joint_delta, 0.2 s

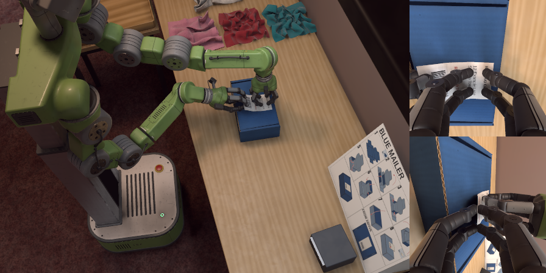R joints -40 -19 49 72 -22 -65 63, 580 48 870, 86 4 -50, 50 3 87, 0, tips 19 -5 147, 18 6 146, -18 4 147, -18 -7 146. L joints -14 43 30 23 39 -117 -126, 661 52 859, 2 0 -100, 100 1 2, 13, tips 18 14 147, 18 -15 147, -18 -15 147, -18 15 147. Torso joints 667. Base. Camera 455 -977 2398, -2 50 -86, 99 -11 -9

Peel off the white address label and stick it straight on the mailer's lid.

R501503499497501502499500t500510495i500484492m500489495r500513494 L501509479500490521488501t500500500i500499500m500500500r500500500 B500500500
